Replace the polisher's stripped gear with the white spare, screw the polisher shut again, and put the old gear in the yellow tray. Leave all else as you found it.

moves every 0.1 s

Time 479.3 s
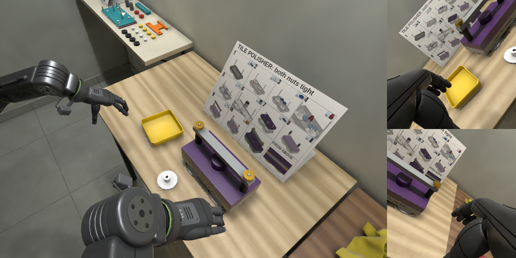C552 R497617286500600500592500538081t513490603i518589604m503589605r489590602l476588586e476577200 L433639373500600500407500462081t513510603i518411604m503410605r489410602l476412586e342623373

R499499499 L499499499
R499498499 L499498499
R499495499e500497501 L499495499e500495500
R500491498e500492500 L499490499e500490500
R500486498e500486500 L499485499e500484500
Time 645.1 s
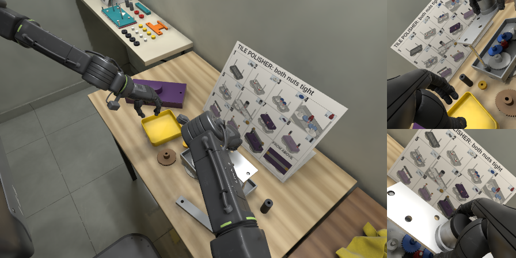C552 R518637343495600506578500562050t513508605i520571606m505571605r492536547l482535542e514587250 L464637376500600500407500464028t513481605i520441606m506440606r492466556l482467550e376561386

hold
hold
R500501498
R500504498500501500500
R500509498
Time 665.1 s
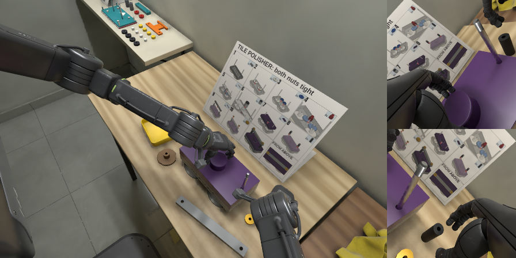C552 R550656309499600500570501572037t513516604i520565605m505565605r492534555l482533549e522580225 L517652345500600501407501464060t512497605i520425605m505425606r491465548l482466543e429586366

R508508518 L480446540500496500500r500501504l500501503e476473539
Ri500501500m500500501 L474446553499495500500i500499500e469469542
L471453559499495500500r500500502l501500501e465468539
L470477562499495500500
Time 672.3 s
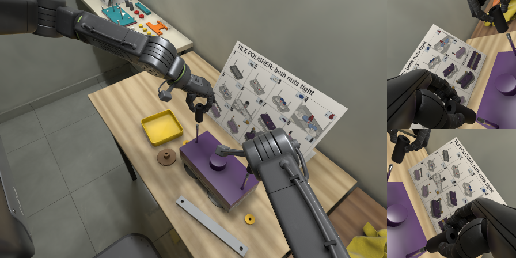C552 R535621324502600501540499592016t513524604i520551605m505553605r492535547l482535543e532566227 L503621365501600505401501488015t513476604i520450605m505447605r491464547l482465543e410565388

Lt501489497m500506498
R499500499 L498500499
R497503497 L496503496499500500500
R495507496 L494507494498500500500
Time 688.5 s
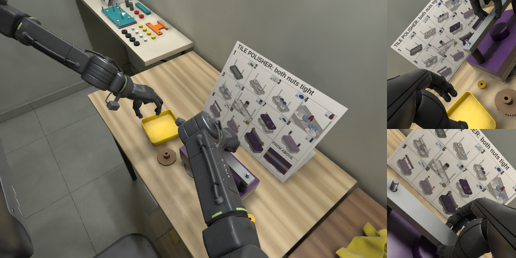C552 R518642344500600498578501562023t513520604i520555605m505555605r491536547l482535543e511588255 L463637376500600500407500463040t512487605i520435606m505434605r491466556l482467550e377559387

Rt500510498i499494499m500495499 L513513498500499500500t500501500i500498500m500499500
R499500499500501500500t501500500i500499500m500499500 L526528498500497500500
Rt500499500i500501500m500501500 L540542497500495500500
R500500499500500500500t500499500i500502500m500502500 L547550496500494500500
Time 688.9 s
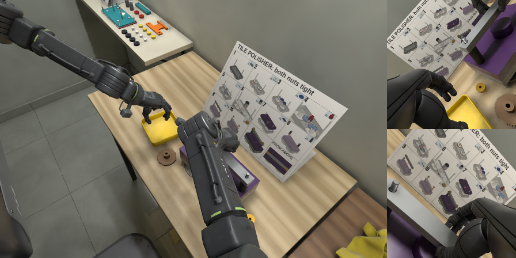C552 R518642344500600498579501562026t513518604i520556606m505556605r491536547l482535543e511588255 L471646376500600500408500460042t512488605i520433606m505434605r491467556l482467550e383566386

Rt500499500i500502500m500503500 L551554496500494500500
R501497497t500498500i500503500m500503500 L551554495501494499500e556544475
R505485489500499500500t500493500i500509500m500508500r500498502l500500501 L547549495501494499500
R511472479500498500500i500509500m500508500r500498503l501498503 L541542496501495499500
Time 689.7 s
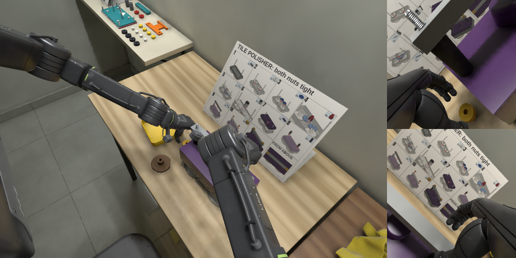C552 R529632326500600500574500567043t513511604i520567606m506567605r491534552l482533547e520583238 L492668374500600500412500453042t512488605i520433606m505433605r491467556l482467550e408585374

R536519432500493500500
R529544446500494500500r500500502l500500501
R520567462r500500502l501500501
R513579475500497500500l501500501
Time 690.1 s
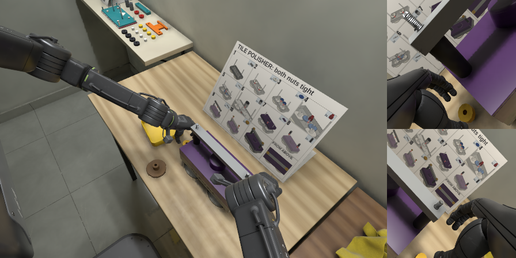C552 R538646309500600500570500572043t513511604i520567606m506567605r491534555l482533548e521580220 L492668374500600500412500452042t512488605i520433606m505433605r491467556l482467550e408585374

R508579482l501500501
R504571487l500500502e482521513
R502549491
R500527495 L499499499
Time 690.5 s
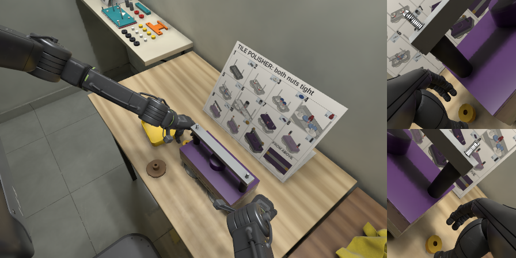C552 R540667306499600500569500572043t513511604i520567606m506567605r491534555l482533550e516586222 L492668374500600500412500452042t512488605i520433606m505433605r491467556l482467550e408585374

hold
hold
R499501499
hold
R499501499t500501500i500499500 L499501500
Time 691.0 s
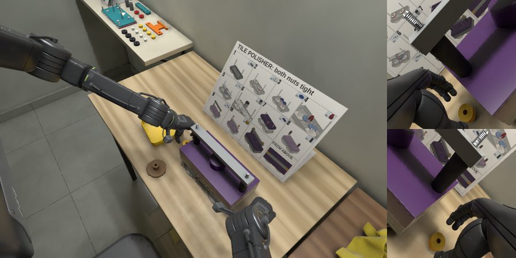C552 R540668305500600500569500572043t513511604i520567606m506567605r491534555l482533550e515587223 L492668374500600500412500452042t512488605i520433606m505433605r491467556l482467550e408585374

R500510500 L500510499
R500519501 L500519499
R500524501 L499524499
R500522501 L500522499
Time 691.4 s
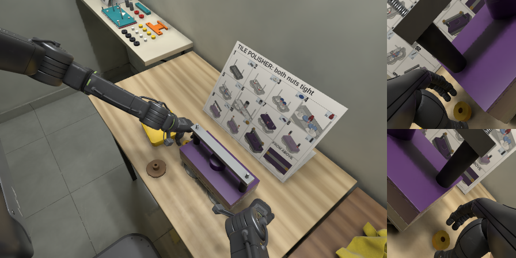C552 R540673306500600500569500572042t513512605i520566606m506567605r491534555l482533550e513589225 L492673374500600500412500453042t512488605i520433606m505433605r491467556l482467550e409587371

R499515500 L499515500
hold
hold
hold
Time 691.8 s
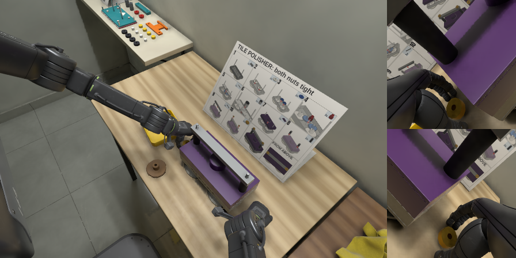C552 R540677306500600500569500572042t513512605i520566606m506567605r491534555l482533550e512590227 L492677374500600500412500452042t512488605i520433606m505433605r491467556l482467550e411589369

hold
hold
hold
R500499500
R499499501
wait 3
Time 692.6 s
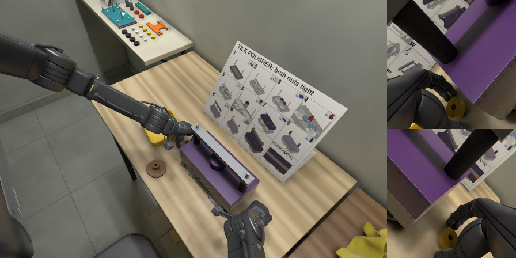C552 R540677306500600500569500572042t513512605i520566606m506567605r491534555l482533550e511590228 L492677374500600500412500452042t512488605i520433606m505433605r491467556l482467550e411589369

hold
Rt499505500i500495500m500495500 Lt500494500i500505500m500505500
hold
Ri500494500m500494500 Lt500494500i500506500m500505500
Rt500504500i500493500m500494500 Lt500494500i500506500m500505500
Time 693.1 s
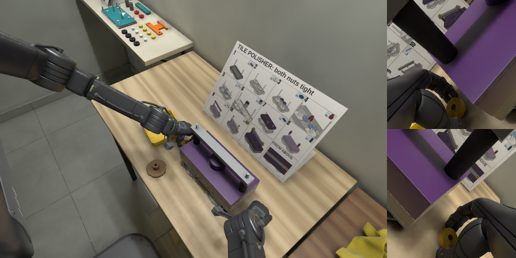C552 R540677306500600500569500572032t512516605i520561606m506561606r491534555l482533550e511590228 L492677374500600500412500452031t512482605i520439606m505439605r491467556l482467550e411589369

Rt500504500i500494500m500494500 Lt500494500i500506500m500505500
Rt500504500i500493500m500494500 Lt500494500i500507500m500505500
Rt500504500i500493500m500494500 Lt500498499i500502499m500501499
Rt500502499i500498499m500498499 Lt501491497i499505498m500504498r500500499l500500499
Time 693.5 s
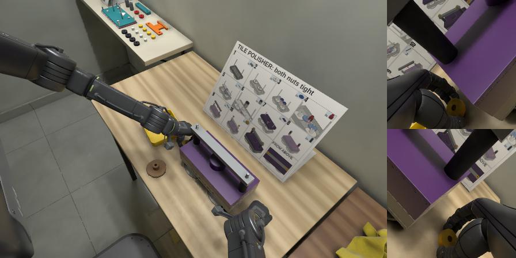C552 R540677306500600500569500572025t512518605i520554606m506556606r491534555l482533550e511590228 L492677374500600500412500452025t512480605i520443606m505442605r491467556l482467550e411589369

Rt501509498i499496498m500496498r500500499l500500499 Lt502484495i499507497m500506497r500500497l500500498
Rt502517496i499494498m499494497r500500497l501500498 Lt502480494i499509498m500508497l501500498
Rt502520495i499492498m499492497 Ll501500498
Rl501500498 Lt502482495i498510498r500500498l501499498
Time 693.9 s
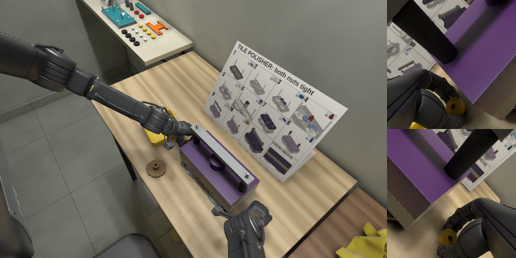C552 R540677306500600500569500572023t513520604i520554606m505556605r491534553l482533548e511590228 L492677374500600500412500452023t512478604i521443605m505442605r491467553l482467548e411589369

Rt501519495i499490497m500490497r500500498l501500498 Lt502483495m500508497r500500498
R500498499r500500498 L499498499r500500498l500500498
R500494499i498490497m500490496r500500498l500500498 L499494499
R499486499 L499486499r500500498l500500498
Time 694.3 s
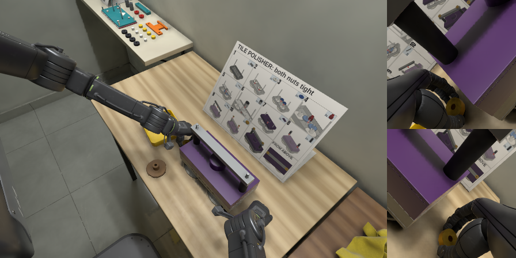C552 R540676306500600500569500572022t512520604i520554606m505556606r492534551l482533546e512590228 L492676374500600500412500452023t512478604i520443606m505442605r492467551l482467546e411589369

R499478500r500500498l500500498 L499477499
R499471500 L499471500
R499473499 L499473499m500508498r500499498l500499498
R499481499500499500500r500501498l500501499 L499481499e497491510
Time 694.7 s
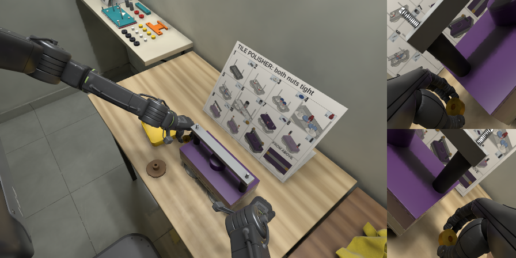C552 R540668306500600500569500572022t512520605i520554606m505556605r492534549l482533545e514588224 L492668374500600500412500452023t512478604i520443606m505442605r492466548l482466544e408586373

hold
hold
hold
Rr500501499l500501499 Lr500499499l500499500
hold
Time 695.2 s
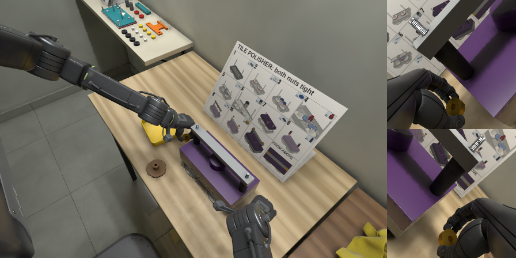C552 R540667306500600500568500573022t512520605i520554606m505556605r492535548l482534544e515587223 L492667374500600500412500452023t512478604i520443606m505442605r492465547l482465543e407585374

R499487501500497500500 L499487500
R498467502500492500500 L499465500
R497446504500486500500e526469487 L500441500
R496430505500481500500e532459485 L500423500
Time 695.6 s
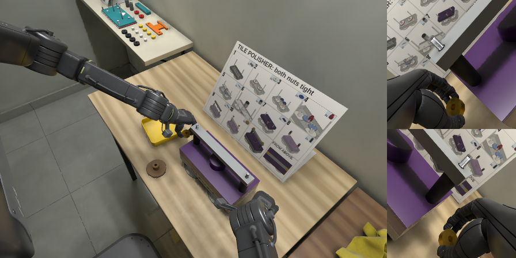C552 R540659307500600500564500577022t512520605i520554606m505556605r492536547l482535543e518583220 L492659374500600500412500452023t512478604i520443606m505442605r492465547l481465543e405581377

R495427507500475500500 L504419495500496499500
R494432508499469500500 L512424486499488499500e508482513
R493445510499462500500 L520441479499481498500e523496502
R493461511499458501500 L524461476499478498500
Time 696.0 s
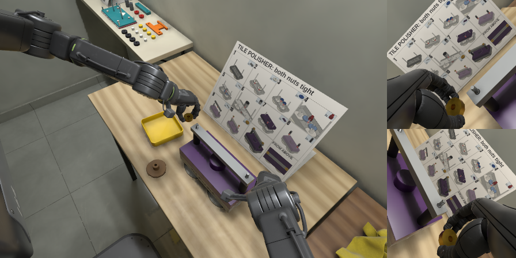C552 R538638310501600499537500593022t512520605i520554606m505556605r492536547l482535543e528569217 L495635371501600500417501444023t512478604i520443606m505442605r492465547l481464543e405575383

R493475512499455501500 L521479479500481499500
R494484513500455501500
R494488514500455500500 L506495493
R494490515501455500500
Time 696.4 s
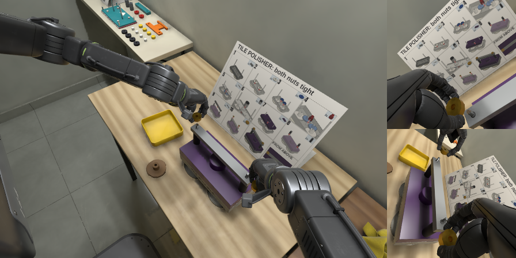C552 R536633313501600498490502599022t512520605i520554606m505556605r492536547l482535543e534559223 L501630366502600500427501431023t512478604i520443606m505442605r492465547l481464543e412578380

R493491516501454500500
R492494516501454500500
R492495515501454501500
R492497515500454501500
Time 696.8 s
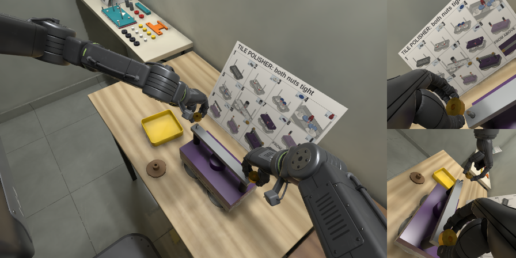C552 R535631318502600499444502583022t512520605i520554606m505556605r492536547l482535543e535560233 L501630366502600500428502431023t512478604i520443606m505442605r492465547l481464543e413578379

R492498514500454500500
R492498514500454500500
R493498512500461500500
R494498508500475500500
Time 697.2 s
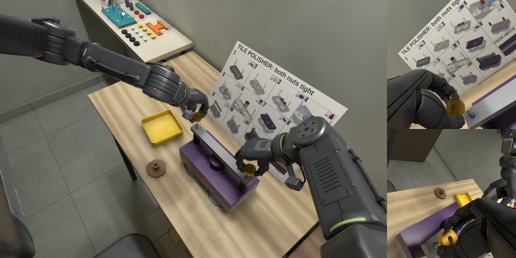C552 R533630323501600500412501547022t512520605i520554606m505556605r492536547l482535543e533562248 L501630366502600500428502431023t512478604i520443606m505442605r492465547l481464543e413578379

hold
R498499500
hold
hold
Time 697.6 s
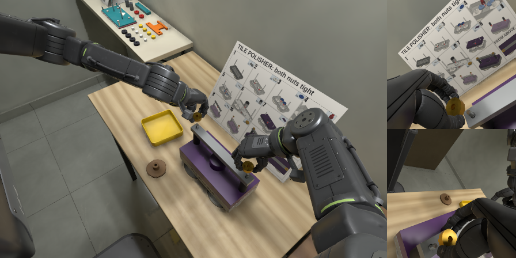C552 R532630324502600500407502537022t512520605i520554606m505556605r492536547l482535543e532562251 L501630366502600500427502431023t512478604i520443606m505442605r492465547l481464543e413578379

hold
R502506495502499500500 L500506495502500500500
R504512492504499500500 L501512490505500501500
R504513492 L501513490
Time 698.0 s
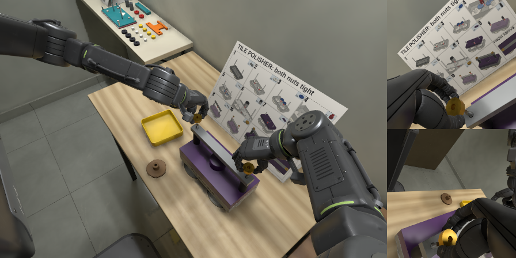C552 R533632323502600501407501537022t512520605i520554606m505556605r492536547l482535543e532563251 L501632365502600502428502431023t512478604i520443606m505442605r492465547l481464543e413579379

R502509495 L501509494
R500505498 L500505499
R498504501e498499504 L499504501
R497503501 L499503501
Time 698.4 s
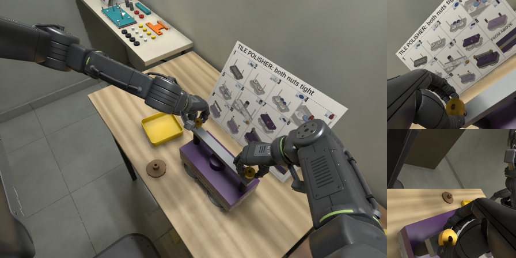C552 R534635322501600503407500536022t512520605i520554606m505555605r492536547l482535543e532564250 L502634364501600504427504431023t512478604i520443606m505442605r492465547l481464543e415580377

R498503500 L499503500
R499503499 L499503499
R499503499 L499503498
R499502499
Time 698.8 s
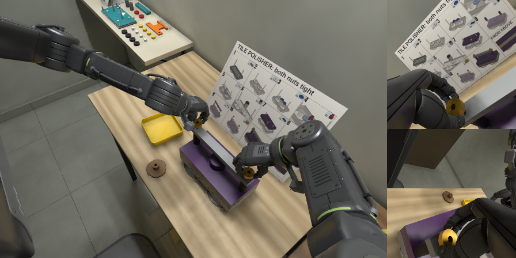C552 R533636322501600503407500536022t512520605i520554606m505556605r492536547l482535543e531564251 L501636364501600504427504431023t512478604i520443606m505442605r492465547l481464543e414581377

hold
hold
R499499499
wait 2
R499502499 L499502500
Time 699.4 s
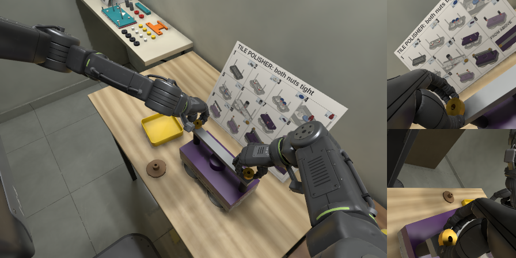C552 R533636322502600503407500536022t512520605i520554606m505556605r492536547l482535543e531564251 L501636364501600504427504431023t512478604i520443606m505442605r492465547l481464543e414581377

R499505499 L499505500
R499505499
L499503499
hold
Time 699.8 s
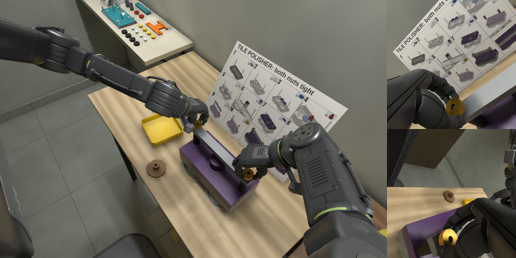C552 R533637322502600503407500536022t512520605i520553605m505555605r492536547l482535543e531565251 L501637364501600504427504431023t512478604i520443606m505442605r492465547l481464543e414581376

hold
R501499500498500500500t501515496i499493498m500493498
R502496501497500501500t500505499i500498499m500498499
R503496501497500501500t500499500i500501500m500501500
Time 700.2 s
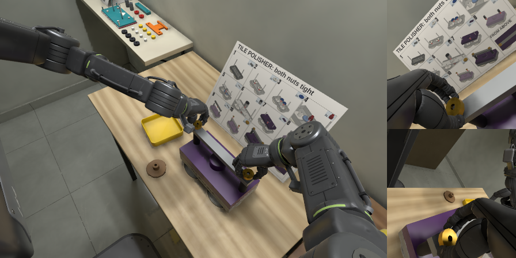C552 R534637322501600501407500536024t513520605i520555606m506557606r492536547l482535543e531565252 L501637364501600504428504431022t512477604i520443606m505442605r492465547l481464543e414581376

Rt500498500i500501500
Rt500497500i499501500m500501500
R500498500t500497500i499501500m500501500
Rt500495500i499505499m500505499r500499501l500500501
